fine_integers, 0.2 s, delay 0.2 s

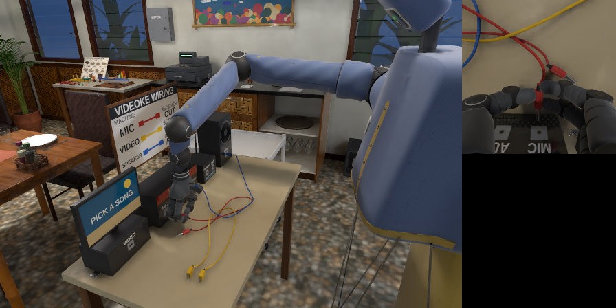R 770 17 44, 4 0 -100, 22 98 0, 6, tips 0 -16 157, 15 10 159, -15 15 160. Base. Camera 352 916 747, 22 -88 -42, -97 -23 -3
76989,1699,4359,3370,30851,1,600,0,-1590,15738,1517,1015,15883,-1517,1507,15972,0,0,0

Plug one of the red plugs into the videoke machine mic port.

77888,1678,4444,3497,30840,11,0,0,-367,14949,1517,15,15320,-1517,228,15321,-1,4,-4
